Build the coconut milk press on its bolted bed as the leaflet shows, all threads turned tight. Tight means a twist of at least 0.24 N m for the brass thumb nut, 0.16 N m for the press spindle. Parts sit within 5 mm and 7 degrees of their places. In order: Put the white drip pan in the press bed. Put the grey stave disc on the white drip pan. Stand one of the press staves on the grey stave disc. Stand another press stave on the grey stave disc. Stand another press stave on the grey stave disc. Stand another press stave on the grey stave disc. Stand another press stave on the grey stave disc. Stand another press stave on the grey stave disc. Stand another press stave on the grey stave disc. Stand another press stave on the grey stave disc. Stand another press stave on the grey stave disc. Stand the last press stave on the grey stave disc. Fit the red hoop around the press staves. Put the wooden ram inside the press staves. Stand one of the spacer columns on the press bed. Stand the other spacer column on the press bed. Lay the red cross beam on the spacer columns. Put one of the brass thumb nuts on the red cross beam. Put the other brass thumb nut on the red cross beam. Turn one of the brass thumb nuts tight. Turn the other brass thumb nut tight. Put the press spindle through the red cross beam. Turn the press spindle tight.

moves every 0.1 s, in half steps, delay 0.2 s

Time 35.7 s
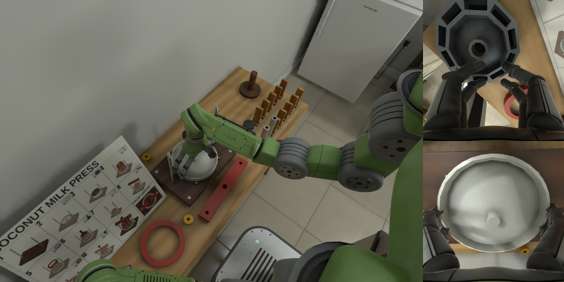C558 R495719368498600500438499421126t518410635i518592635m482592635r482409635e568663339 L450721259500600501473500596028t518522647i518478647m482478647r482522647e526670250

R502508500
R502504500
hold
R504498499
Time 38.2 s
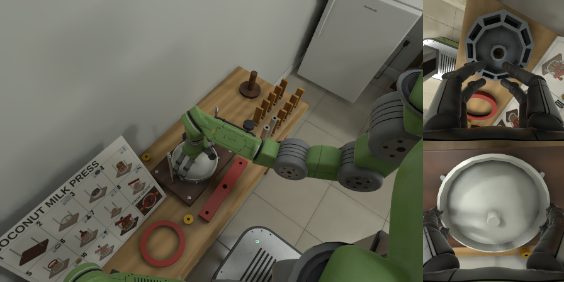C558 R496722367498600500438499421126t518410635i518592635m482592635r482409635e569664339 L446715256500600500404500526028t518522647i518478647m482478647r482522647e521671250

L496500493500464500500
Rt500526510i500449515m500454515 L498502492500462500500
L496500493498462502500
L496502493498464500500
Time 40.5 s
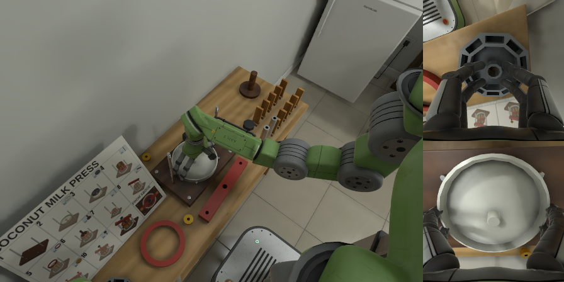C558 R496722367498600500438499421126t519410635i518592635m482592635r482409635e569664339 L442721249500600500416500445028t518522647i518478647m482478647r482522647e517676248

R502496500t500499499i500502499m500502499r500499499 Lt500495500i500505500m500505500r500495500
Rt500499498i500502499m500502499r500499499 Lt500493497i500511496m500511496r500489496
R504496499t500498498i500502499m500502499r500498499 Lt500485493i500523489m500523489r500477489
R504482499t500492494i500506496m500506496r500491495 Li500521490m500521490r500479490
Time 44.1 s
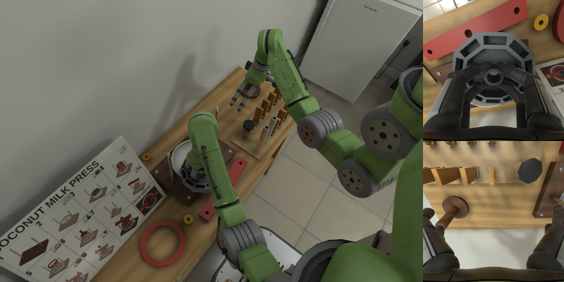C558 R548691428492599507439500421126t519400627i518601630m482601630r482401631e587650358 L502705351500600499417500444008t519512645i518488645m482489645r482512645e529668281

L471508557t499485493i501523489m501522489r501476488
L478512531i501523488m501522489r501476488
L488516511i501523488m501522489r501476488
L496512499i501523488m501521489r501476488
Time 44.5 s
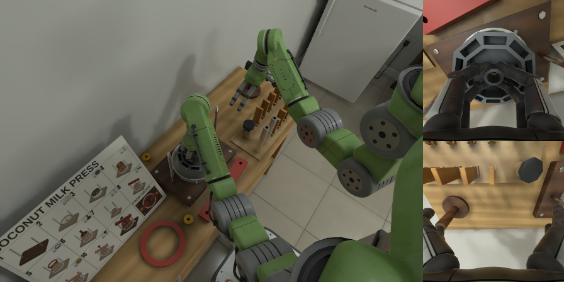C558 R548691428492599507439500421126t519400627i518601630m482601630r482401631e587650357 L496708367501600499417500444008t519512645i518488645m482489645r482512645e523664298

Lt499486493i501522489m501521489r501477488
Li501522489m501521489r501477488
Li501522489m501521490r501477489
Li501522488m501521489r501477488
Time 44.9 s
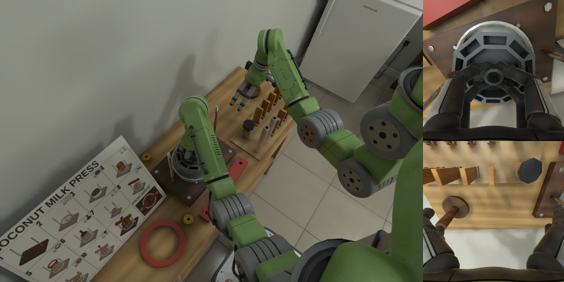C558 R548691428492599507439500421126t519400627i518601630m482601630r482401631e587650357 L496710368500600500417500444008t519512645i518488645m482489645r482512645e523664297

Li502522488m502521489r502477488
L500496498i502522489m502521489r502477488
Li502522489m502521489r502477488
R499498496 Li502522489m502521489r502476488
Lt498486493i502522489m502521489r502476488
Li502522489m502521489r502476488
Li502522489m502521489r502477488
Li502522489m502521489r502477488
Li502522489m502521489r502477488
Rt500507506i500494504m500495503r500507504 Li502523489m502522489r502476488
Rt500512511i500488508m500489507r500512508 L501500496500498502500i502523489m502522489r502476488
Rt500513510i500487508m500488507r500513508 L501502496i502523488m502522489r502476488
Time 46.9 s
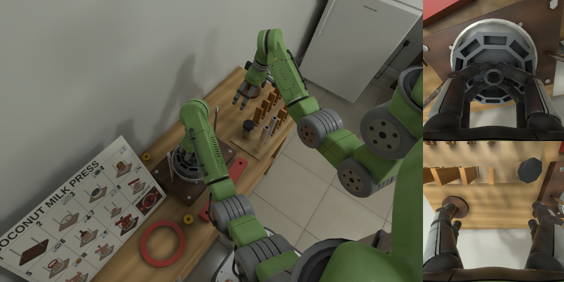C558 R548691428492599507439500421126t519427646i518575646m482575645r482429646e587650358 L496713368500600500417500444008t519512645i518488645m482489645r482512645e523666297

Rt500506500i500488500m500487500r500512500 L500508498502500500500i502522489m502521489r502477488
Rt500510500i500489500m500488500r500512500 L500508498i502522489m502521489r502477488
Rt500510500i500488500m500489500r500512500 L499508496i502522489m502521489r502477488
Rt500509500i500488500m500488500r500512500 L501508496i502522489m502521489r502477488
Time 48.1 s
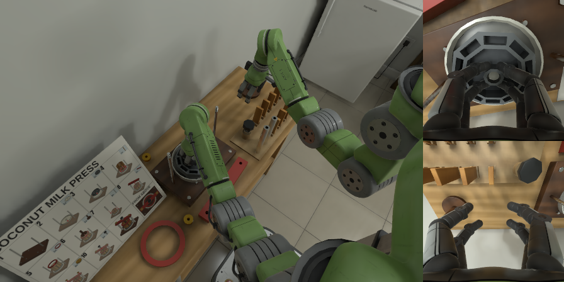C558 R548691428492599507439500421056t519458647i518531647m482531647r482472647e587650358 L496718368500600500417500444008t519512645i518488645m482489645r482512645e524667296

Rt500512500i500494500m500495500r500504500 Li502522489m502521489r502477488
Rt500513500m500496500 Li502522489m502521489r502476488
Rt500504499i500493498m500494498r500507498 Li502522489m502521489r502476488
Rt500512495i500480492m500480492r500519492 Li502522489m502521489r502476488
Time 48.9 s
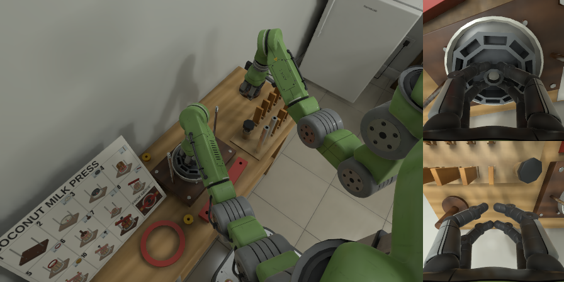C558 R548691428492599507439500421007t519485644i518507643m482507643r482493643e587650358 L496718368500600500417500444008t519512645i518488645m482488645r482512645e524667296

Rt500496502 Lt500502500i500499500m500499500r500501500
Rt500499500 Lt500502500i500498500m500498500r500502500
Rm500501500 L500492498t499509500i500491500m500491500r500509500
L502476498t499517501i500483501m500482501r500517501
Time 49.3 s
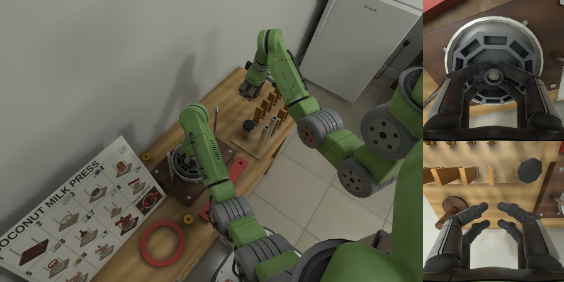C558 R548691428492599507439500421017t519483647i518516646m482516647r482484647e587650358 L496718368500600500417500444013t519514645i518486645m482486645r482515646e523667296

L502464491t499520501i500478501m500478501r500521501
L509464476500504500500t500519501i500480501m500480501r500519501
L513470454500508500500t500517500i500482500m500482500r500517500
L520472427498512500500t500516500i500483500m500483500r500517500
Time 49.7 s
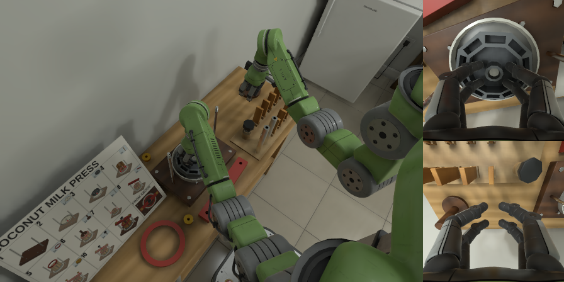C558 R548691428492599507439500421018t519483647i518517647m482517647r482483647e587650358 L496714367500600501417500444044t518531646i518471646m482471646r482530646e524666296

L517476403498518500500t500517500i500483500m500483500r500518500
L507486391498522498500t500518500i500482500m500482500r500518500
L486500391498522498500t500518500i500482500m500482500r500518500
L458518402498522498500t500514500i500483499m500483499r500517499
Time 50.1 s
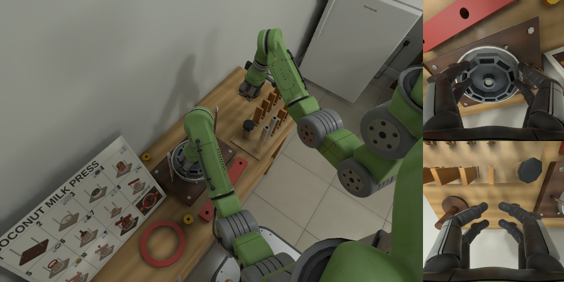C558 R548691428492599506439500421018t519483647i518517647m482517647r482483647e587650358 L499708354499600501413500451089t518553647i518448647m482449647r482551647e527670285

L434530417498522498500
L421534432496520499500t500505500m500495500
L425530444498514500500t500502500i500499500r500501500
L448524453498508502500
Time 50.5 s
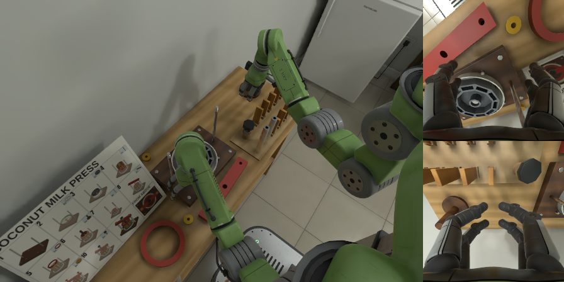C558 R548691428491599507439500421018t519483647i518517647m482517647r482483647e587650358 L492710334500600501406501465126t518573647i518427646m482427646r482573646e529674271

L471516465t500499500
L490508480
hold
L502498498500500500500
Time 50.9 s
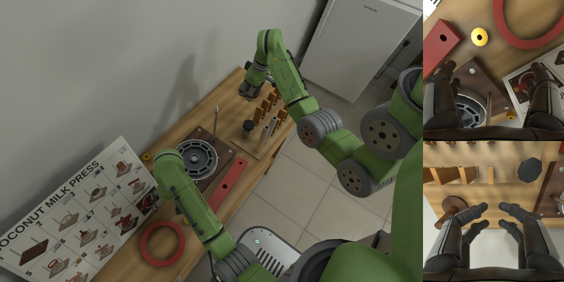C558 R547691428492599507439500421018t519483647i518517647m482517647r482483647e587650358 L480716325500600500404500472126t518574647i518426646m482426647r482574646e527675267

hold
hold
hold
hold
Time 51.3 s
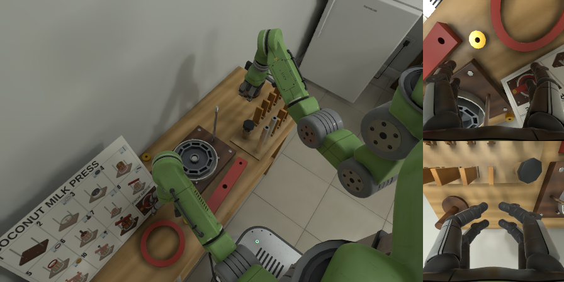C558 R548691428492599507439500421018t519483647i518517647m482517647r482483647e587650358 L480716324500600500404500472126t518574647i518426646m482426647r482574646e527675266

R501498496 L499500496
hold
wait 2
B498502500
B490509500
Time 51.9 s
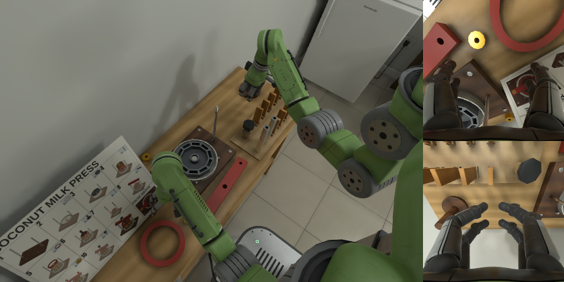C558 R548691428492599507439500421018t519483647i518517647m482517647r482483647e587650357 L480716323500600500404500472126t518574647i518426646m482426647r482574646e527675266

B479520500
B468530500
R503488485502500502500 B463535500
R502490487 B463534500
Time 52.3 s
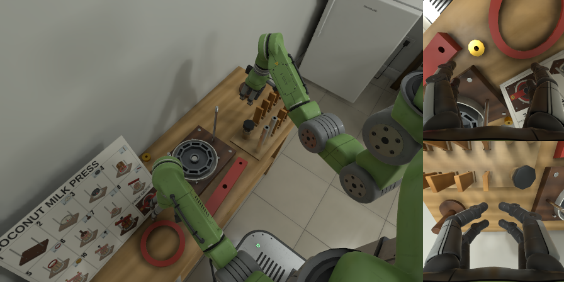C558 R549692422492599506439499421018t519483647i518517647m482517647r482483647e588650352 L481716317500600499404500472126t518574647i518426646m482426647r482574646e528675261

B470528500
B481518500
hold
hold
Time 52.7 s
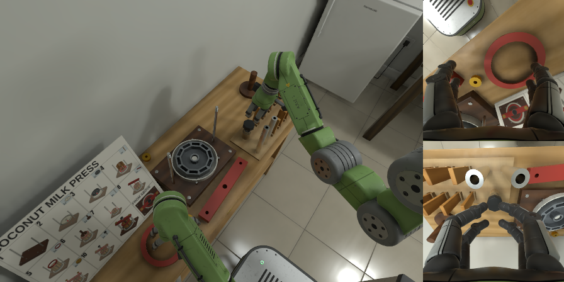C558 R552690399491599508439501421018t519483647i518517647m482517647r482483647e591650332 L484715295500600501404500472126t518574647i518426646m482426647r482574646e531675241

hold
hold
hold
hold
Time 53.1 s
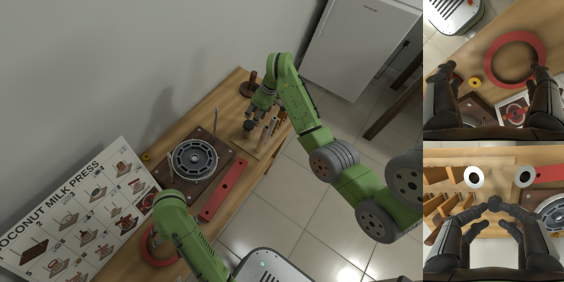C558 R551692402491599506439499421018t519483647i518517647m482517647r482483647e591650330 L484716297500600499404500472126t518574647i518426646m482426647r482574646e531675239

hold
hold
hold
R517496513
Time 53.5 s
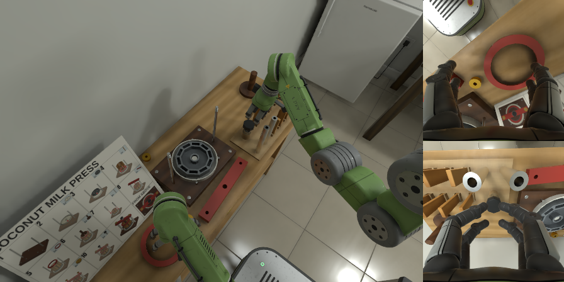C558 R552691400491599507439500421018t519483647i518517647m482517647r482483647e591650330 L484716296500600500404500472126t518574647i518426646m482426647r482574646e531675239

R536488525
R554484546503500504500
R567488560
R586498552503500504500
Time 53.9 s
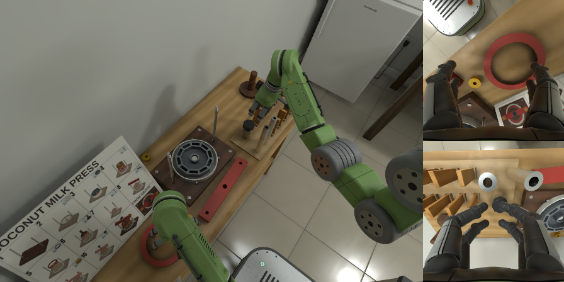C558 R556690404491599507439500421018t519483647i518517647m482517647r482483647e592649332 L484716296500600500404500472126t518574647i518426646m482426647r482574646e531675239

R598508533505500503500
R604524512505500503500
R598534499505500503500
R572546494
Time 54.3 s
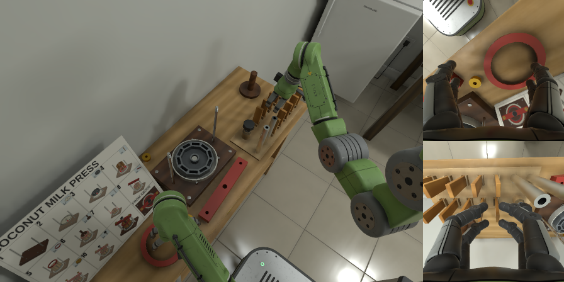C558 R574691415488599509439499421018t519483647i518517647m482517647r482483647e598649337 L484716296500600500404500472126t518574647i518426646m482426647r482574646e531675239

R542552496
R518548498
R506536499
R502518498502500500500
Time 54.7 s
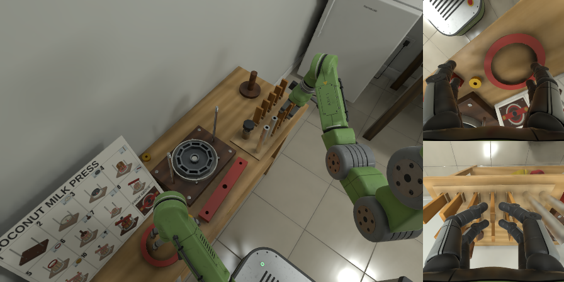C558 R587700414486599510439499421018t519483647i518517647m482517647r482483647e603654333 L484716296500600500404500472126t518574647i518426646m482426647r482574646e531675239

hold
hold
hold
R499496496
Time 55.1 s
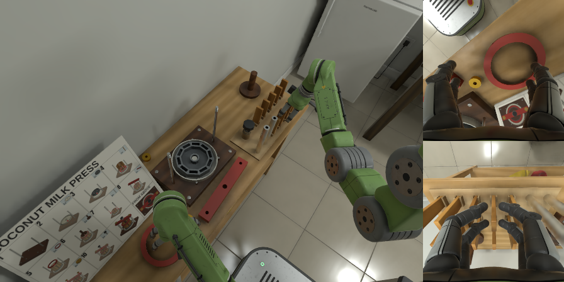C558 R588704414486599510439500421018t519483647i518517647m482517647r482483647e604656332 L484716296500600500404500472126t518574647i518426646m482426647r482574646e531675239

R499496496
hold
hold
Rm500483493r500517493
hold
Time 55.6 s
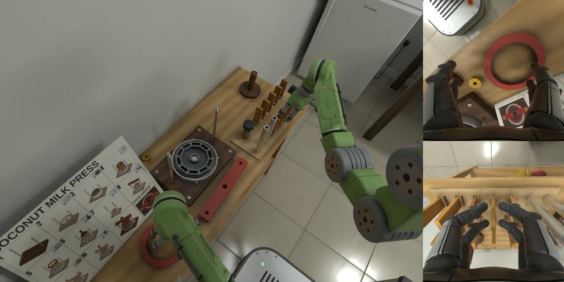C558 R587704414487599511439500421018t519483647i518517647m482517647r482483647e604656332 L484716296500600500404500472126t518574647i518426646m482426647r482574646e531675239

Rm500484493r500516493
Rm500484492r500516492
hold
hold
hold
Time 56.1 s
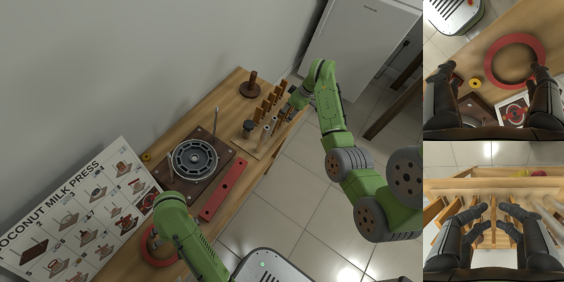C558 R587704414487599511439500421018t519483647i518517647m482510644r482490644e604656332 L484716296500600500404500472126t518574647i518426646m482426647r482574646e531675239

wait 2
R499476496
R499452496500498500500
R496424499500488500500
R492408500500476500500e496444521 Le498502500
R474398501500468500500e491432526 Le498504502
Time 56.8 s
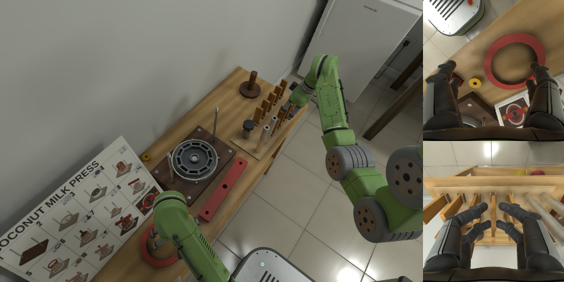C558 R587698414486599510440500420018t519483647i518517647m482510644r482490644e604655332 L484716296500600500404500472126t518574647i518426646m482426647r482574646e531675239

R455400501500464500500
R431412500500460500500
R414428499498458500500
R404444497500458500500
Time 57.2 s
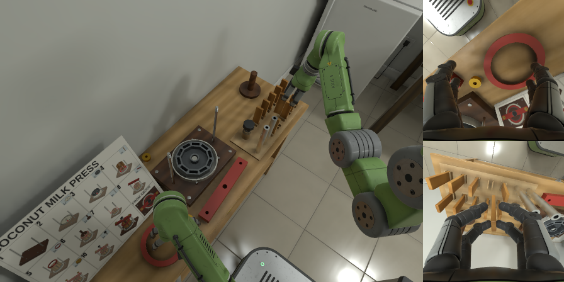C558 R581678414484598507460501408018t519483647i518517647m482510644r482490644e602642337 L484716296500600500404500472126t518574647i518426646m482426647r482574646e531676239

R403456493500458500500
R402468487500458500500
R403472485500458502500
R405476482500458502500
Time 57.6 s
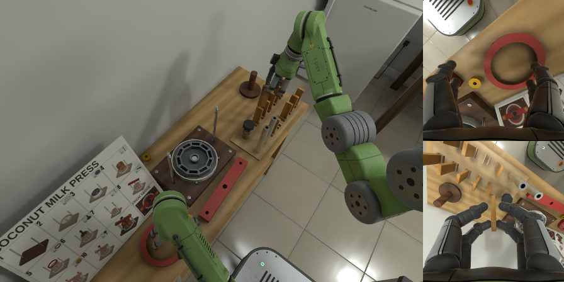C558 R561667414484599502490500401018t519483647i518517647m482510644r482490644e594632343 L484716296500600500404500472126t518574647i518426646m482426647r482574646e531676239

R406478480500458502500
R405482476500458502500
R405486474502460502500
R406490470502460502500
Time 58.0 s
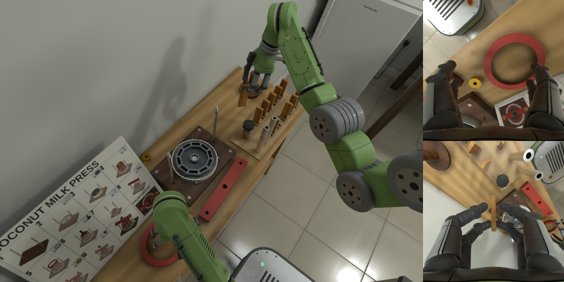C558 R540663410484599496521499402018t519483647i518517647m482510644r482490644e585626346 L484716296500600500404500472126t518574647i518426646m482426647r482574646e531676239

R408494468500458502500
R407498464500458502500e445496509
R408502459500458502500e442504506 Le498498500
R409510453502458502500
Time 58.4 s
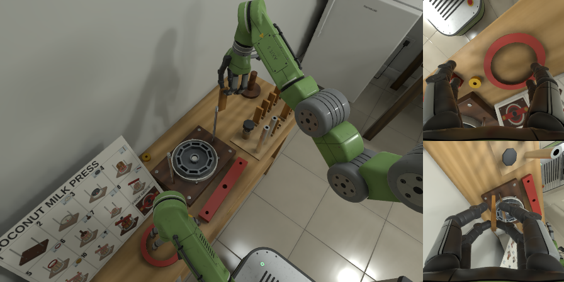C558 R521662404485599491549499413018t519483647i518517647m482510644r482490644e574621348 L484716296500600500404500472126t518574647i518426646m482426647r482574646e531676239

R410514449502458502500
R413526444500460502500
R416534439500460502500
R424550436500460502500
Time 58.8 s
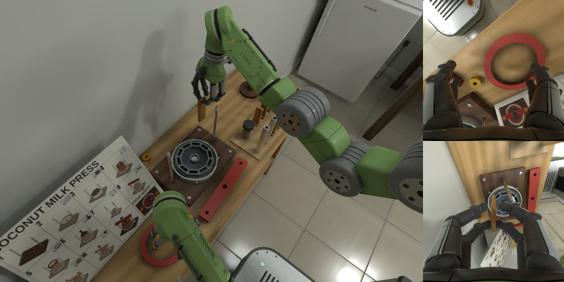C558 R502664394489599488573500431018t519483647i518517647m482510644r482490644e562620348 L484716296500600500404500472126t518574647i518426646m482426647r482574646e531676239

R432562434500462502500
R449572441500466502500
R463576450502470502500
R481566467500480502500
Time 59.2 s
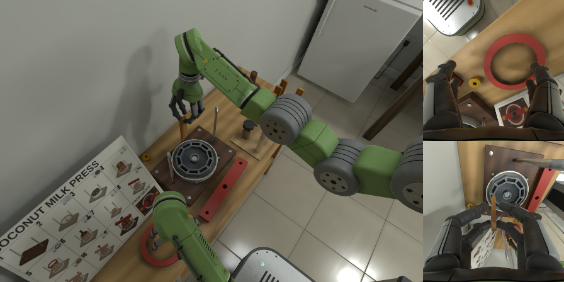C558 R486675381493599484589499454018t519483647i518517647m482510644r482490644e552623344 L484716296500600500404500472126t518574647i518426646m482426647r482574646e531676239

R495548485500490502500
R504526497
R504510499
hold
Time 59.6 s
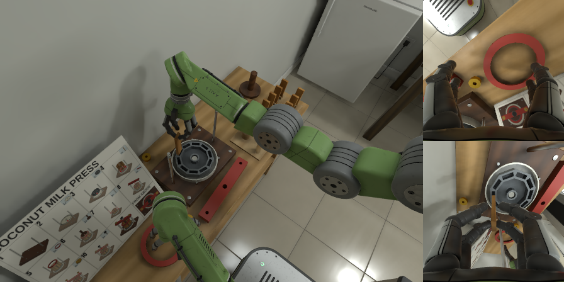C558 R483688375495599484594499466018t519483647i518517647m482510644r482490644e549629341 L484716296500600500404500472126t518574647i518426646m482426647r482574646e531676239

R502498498500500502500
hold
hold
hold
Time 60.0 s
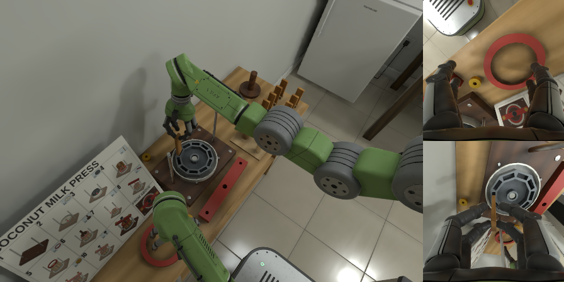C558 R482688376494599484594500466018t519483647i518517647m482510644r482490644e549630340 L484716296500600500404500472126t518574647i518426646m482426647r482574646e531676239

hold
R504498499
R506500499
hold
R504498499
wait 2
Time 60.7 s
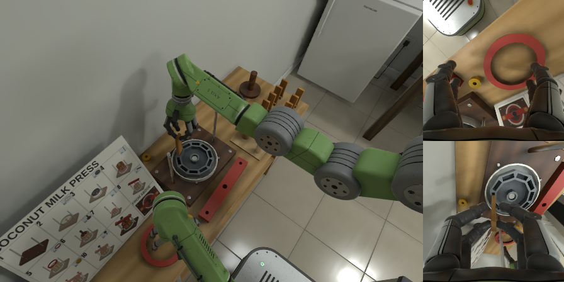C558 R483689376494599484594500466018t519483647i518517647m482510644r482490644e550630340 L484716296500600500404500472126t518574647i518426646m482426647r482574646e531676239

hold
R500500500502502500500
R500502502
R502504502502500500500
R502508500
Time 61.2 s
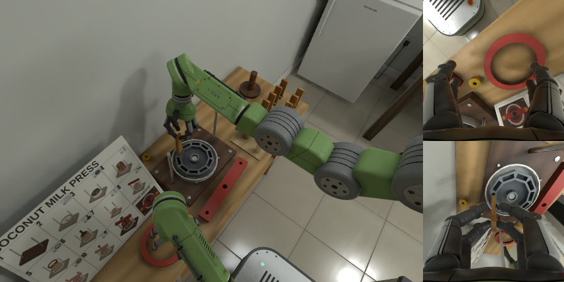C558 R483689376494599484594501466018t519483647i518517647m482510644r482490644e549630340 L484716296500600500404500472126t518574647i518426646m482426647r482574646e531676239

R502510498
R502510498
R504510499
R504510499
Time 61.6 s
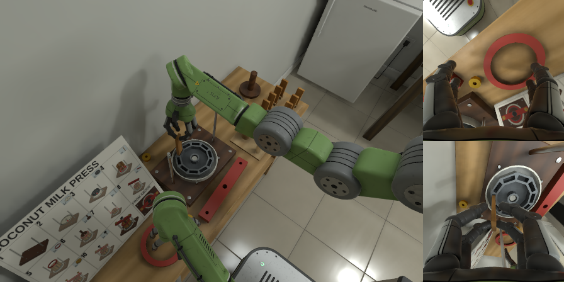C558 R483691377494599485594500466018t519483647i518517647m482510644r482490644e549631340 L484716296500600500404500472126t518574647i518426646m482426647r482574646e531676239

R502510500
R502510498
R502510498
R504510497
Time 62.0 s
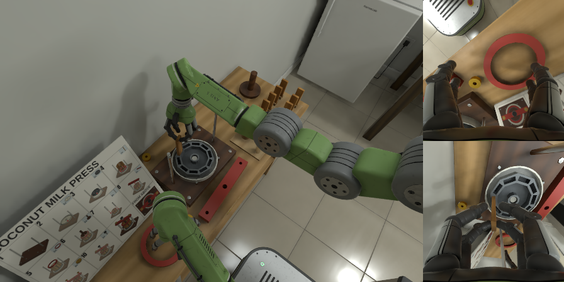C558 R483693377494599485594500466018t519483647i518517647m482510644r482490644e549632340 L484716296500600500404500472126t518574647i518426646m482426647r482574646e531676239

R502510498
R504510497
hold
hold
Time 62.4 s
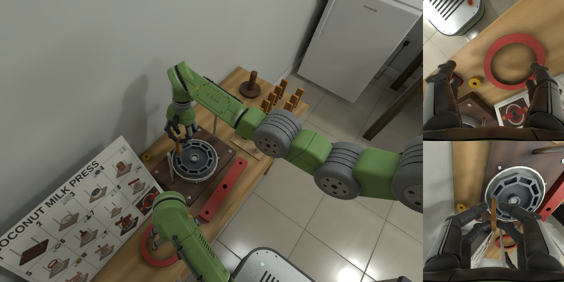C558 R483696377494599485594500466018t519483647i518517647m482510644r482490644e549633340 L484716296500600500404500472126t518574647i518426646m482426647r482574646e531676239

hold
Rm500505499r500496499
Rm500507498r500493498
Rm500508498r500492498
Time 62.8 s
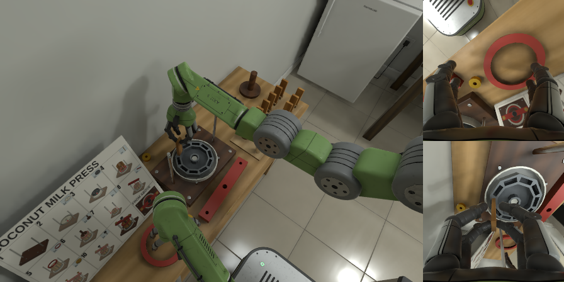C558 R483696377494599485594501466018t519483647i518517647m482510644r482490644e549634340 L484716296500600500404500472126t518574647i518426646m482426647r482574646e531676239

Rm500510500r500490500
R502498498m500505503r500494503
Rm500501503r500499503
Rm500498503r500501503
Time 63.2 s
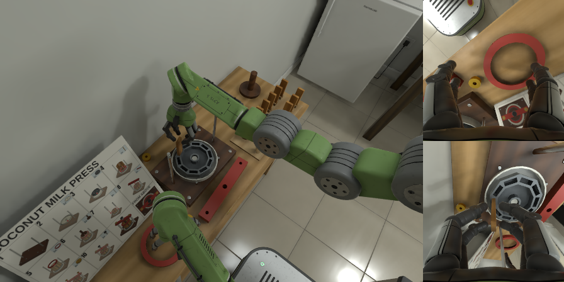C558 R483696377494599485594500466018t519483647i518517647m482520642r482480643e549634340 L484716296500600500404500472126t518574647i518426646m482426647r482574646e531676239

Rm500498502
Rr500501501
hold
hold
R504476499500504500500i500499500
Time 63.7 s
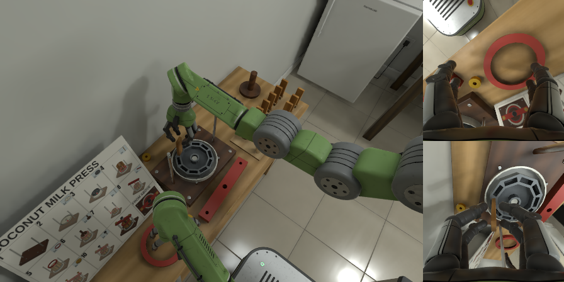C558 R483696377494599485594501466018t519483647i518517647m482520646r482480646e549634340 L484716296500600500404500472126t518574647i518426646m482426647r482574646e531676239

R508452500500508500500i500500499m500498500r500503500
R525426503502516500500i500500499
R546414505502526498500i500501500m500498500
R561408510502534498500
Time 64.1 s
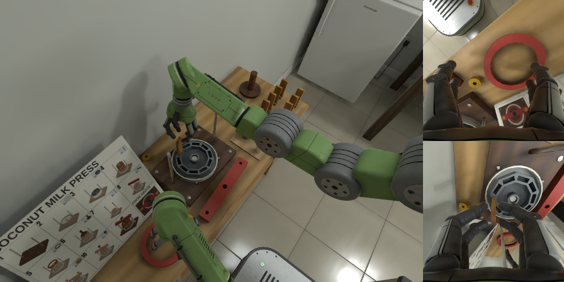C558 R484690377493599486593501462017t519483647i518516646m482519646r482482646e550633340 L484716296500600500404500472126t518574647i518426646m482426647r482574646e531676239

R568410515502536498500
R573418520501538496500
R577428525501538496500
R580446531501540496500
